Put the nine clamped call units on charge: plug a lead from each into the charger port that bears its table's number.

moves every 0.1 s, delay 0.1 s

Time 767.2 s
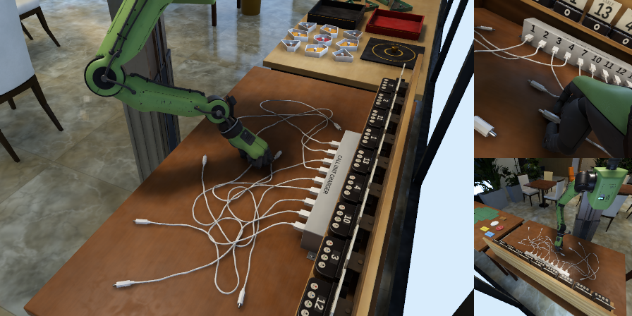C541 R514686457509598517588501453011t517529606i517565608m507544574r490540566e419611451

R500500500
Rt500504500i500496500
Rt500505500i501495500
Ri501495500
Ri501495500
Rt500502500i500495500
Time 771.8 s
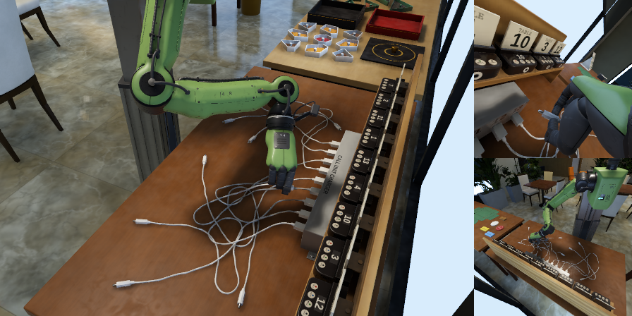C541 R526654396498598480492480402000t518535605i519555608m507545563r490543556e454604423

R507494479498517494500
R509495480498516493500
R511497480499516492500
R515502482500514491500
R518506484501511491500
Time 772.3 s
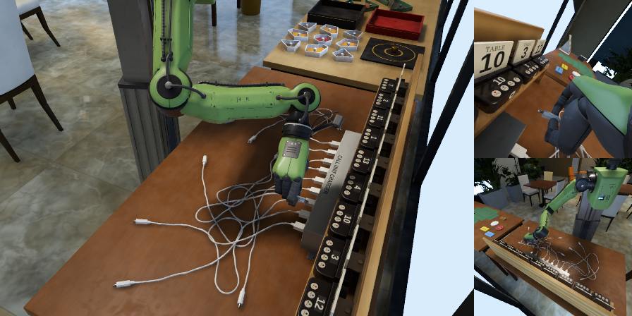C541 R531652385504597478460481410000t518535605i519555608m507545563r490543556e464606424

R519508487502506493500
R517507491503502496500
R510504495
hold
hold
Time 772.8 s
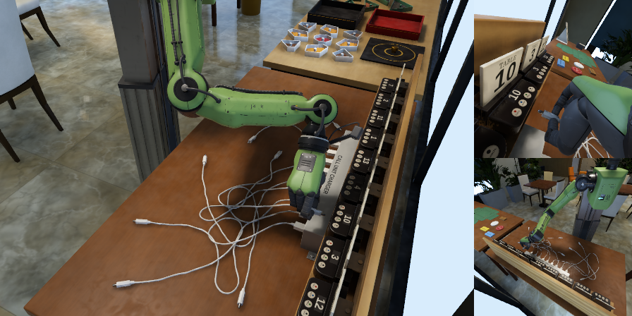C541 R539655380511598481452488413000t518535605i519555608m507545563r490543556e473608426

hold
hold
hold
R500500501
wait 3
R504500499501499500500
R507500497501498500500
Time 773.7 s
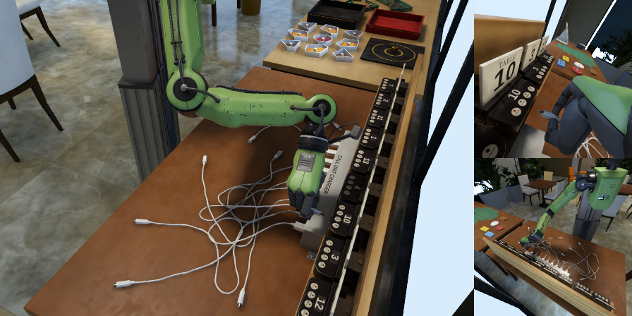C541 R539655380511598481452488413000t518535605i519555608m507545563r490543556e473608426

R507500497501498500500
R506500497501499500500
R506500498
R505500498501500499500
R505499498
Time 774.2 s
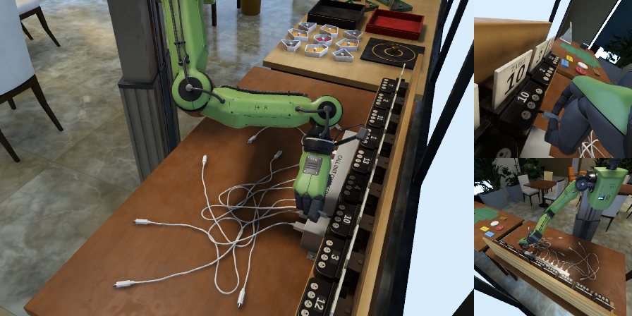C541 R542656379511598483454490412000t518536605i519555608m507545563r490543556e476609427

R505499498t502517491i504483487
R505499499
hold
hold
hold
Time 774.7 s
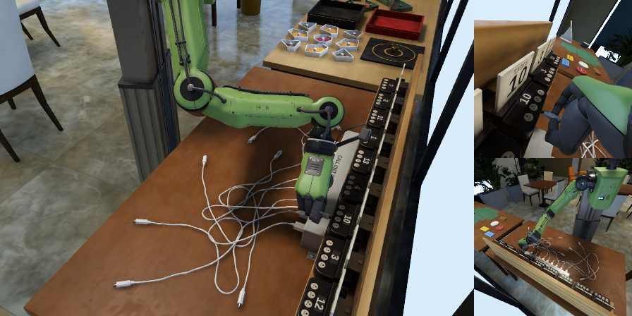C541 R543655378512598484454491412000t517536605i519555608m507545563r490543556e477609427

R504499499
R506499499501499500500
R507499498
R508499498
R509499497
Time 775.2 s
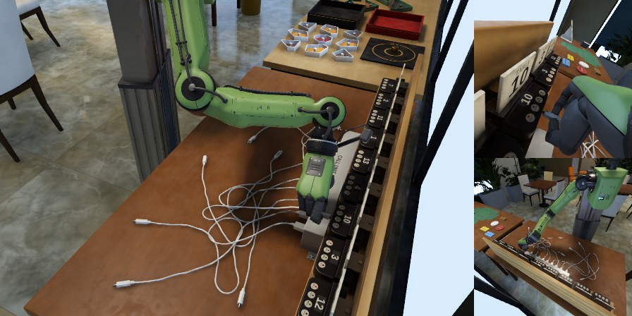C541 R544655378511598484454491412000t516536605i519556608m507545563r490543556e478609427

R510499498501499499500
R509500498
hold
R507498500500499499500t504515492
hold
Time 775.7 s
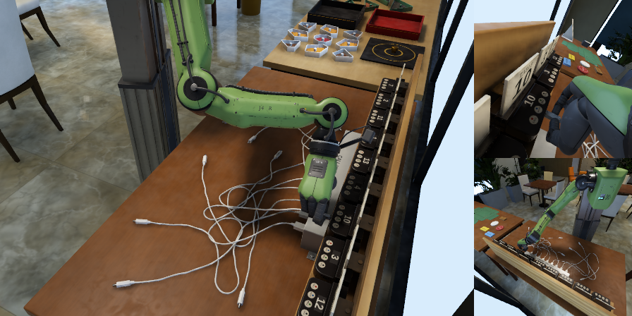C541 R545656377512598485454492412000t516537605i519556608m507545563r490543556e480608427

hold
R505499500t502508496i502490494
R504499501t500499500i500499500
R504499501500499500500t500498500i500501500
Rt500497500i500501499
R501498500t500496500i500501499
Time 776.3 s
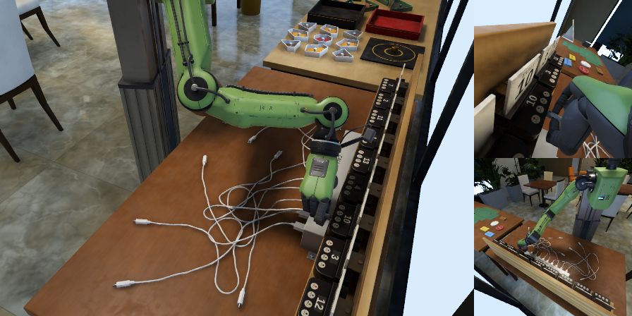C541 R546655377513598485454492411002t516536605i518560609m507545563r490543556e479608427

R499495501499500501500i500501499
R497488502
R495483503498500502500
R489478506497499504500t501500501i500502500m500499504r500498503
R485478511496496506500t502499501m500499506r500499505
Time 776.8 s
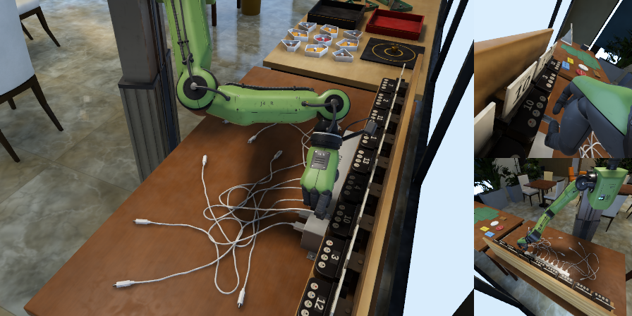C541 R545650378511598483455489412006t516532605i518561608m507545563r490543556e479607426

R486485519498491507500m500500506r500499505
R490494524500486508500m499500506r500499506
R493502526501483507500m499500505
R495505526501483506500m500500504r500499504
R496507527502483505500m500500502
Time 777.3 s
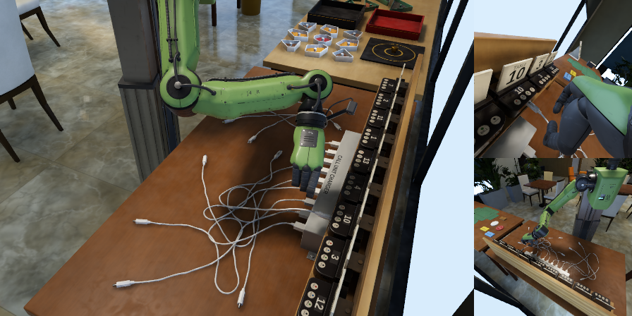C541 R538646389503598481476482404007t517531606i518563608m506544572r490541564e470606424

R497508527502482505500
R497509527502482505500m500500501
R498508527503482504500
R498509527503482503500
R497509528503482502500
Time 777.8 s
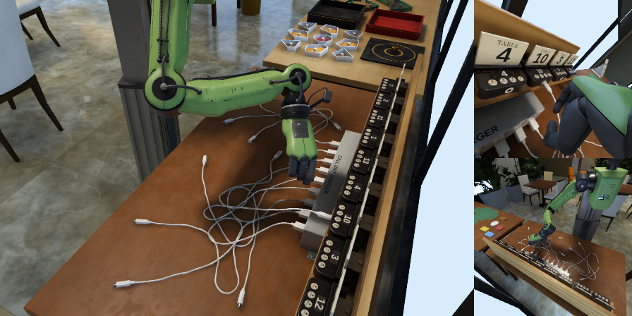C541 R536649403500599485510485402007t517531606i518563608m506543574r490541566e460608426

R497509528503482502500
R496508529503482502500
R496509529503482502500
R496509530503482501500
R496510532504482500500
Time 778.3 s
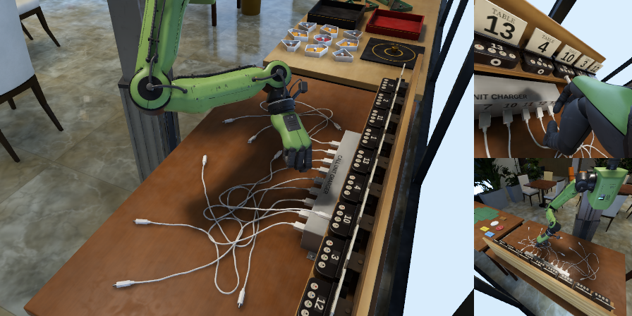C541 R535653416500599489538490408007t517531606i518563608m506544574r490541566e451608428

R496510533504482500500
R495510534504482499500
R495510535505482498500
R494511537506483498500
R493512540506483497500
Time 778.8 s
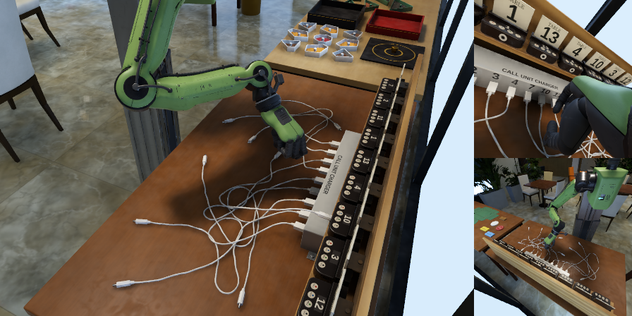C541 R532658435504600498569495427007t517531606i518563608m506544574r490541566e442610432

R492513543507484495500
R492515544508485494500
R492520537507489495500
R493525528506493497500
R496526517504497499500
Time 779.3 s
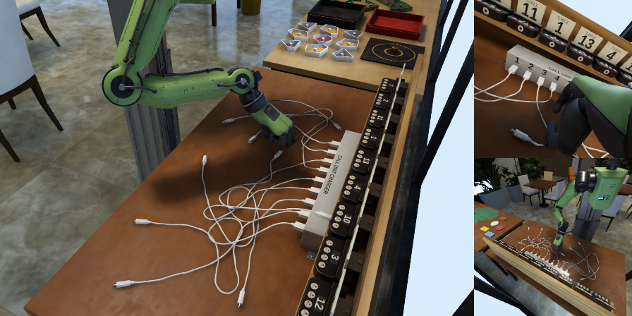C541 R529667455511599511584497446007t517531606i518563608m506544574r490541566e431614445

R498522507502499500500
R499513502
hold
R499500500500500500500
R500500500
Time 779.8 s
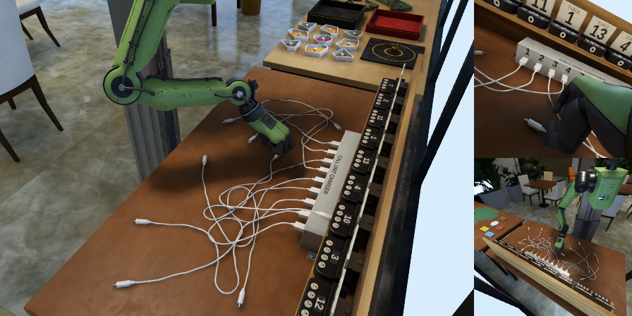C541 R528674458511598514585498448007t517531606i518563608m506544574r490541566e429618453

R501502502t500497501i500502500
R504510507501500500500
R505519511502499500500t500498500
R504523510501499501500
R503522506500498501500
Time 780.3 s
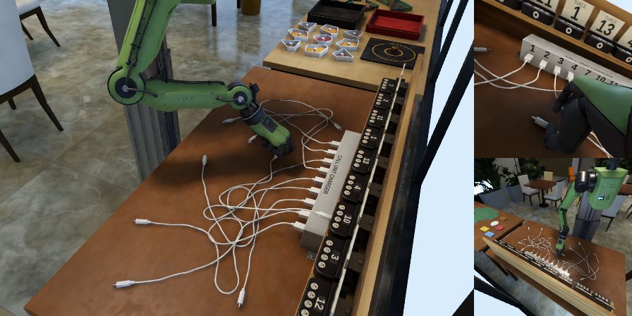C541 R529678461511598516586499448010t517529607i518565608m506544574r490541566e430620458

R501517502
R500511500500500501500
R500505500
R500502501500500500500
hold
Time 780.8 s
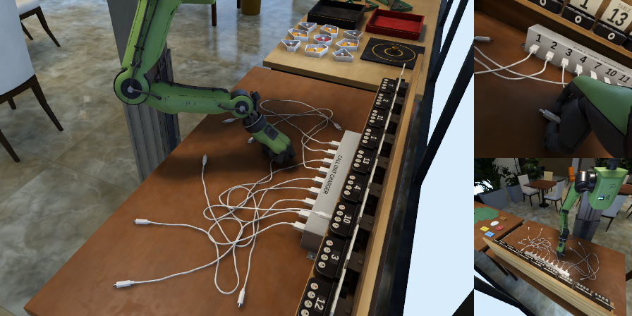C541 R530686462509598516586501450010t517529606i518565608m506544574r490541566e432623463

R500500500
Ri499500500
hold
Rt500505500i500495500
hold
Ri501495500
Ri501495500
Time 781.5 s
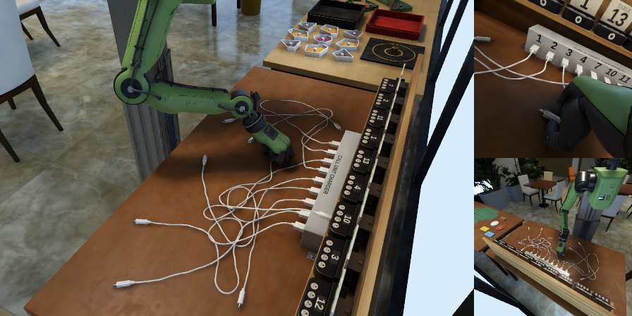C541 R530686462509598516586500450005t517532606i518562608m506544574r490541566e432623463

Rt500501500i501495500
Rt500501500i500495500
Rt500501498i500497498
Rt501509495i501491494m500500497r500500498
Rt502516490i503486489r500500497
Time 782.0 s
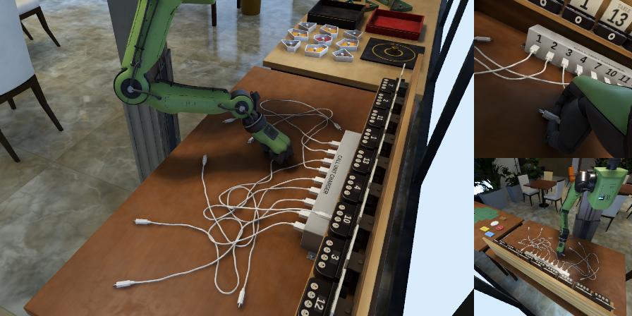C541 R530686462509598516586500450002t517533606i518557608m506544574r490541566e432623463

Rt502517491i503485490m500500497
Rt502518491i503484491m500500497r500500497
Rt503517491m500500497r500500497
Rm500500497
Ri503484490m500500497r500501497
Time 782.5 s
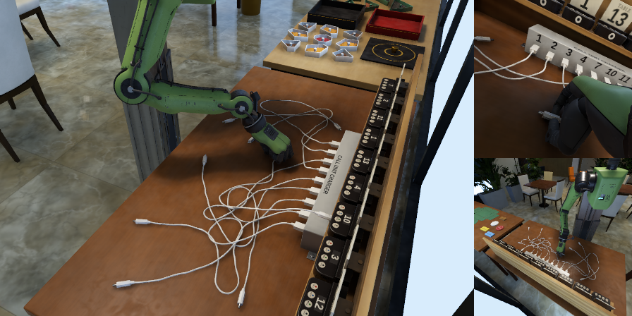C541 R530686462509598516586500450000t517536605i519555607m506544569r490541561e432623463

hold
Rm500500497r500501497
hold
Rm500500497r500501498
hold
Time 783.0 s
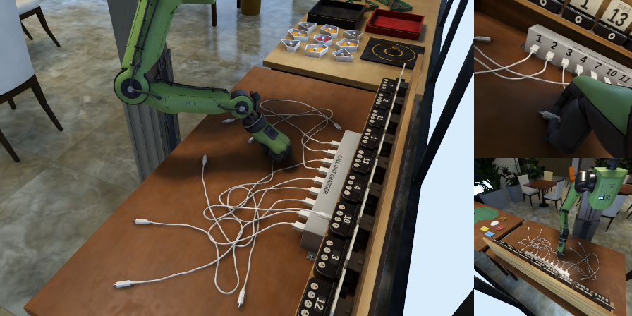C541 R530686462509598516586500450000t517536605i519555607m506544564r490542557e432623463

hold
Rm500501499
R499500500
hold
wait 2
R500491500
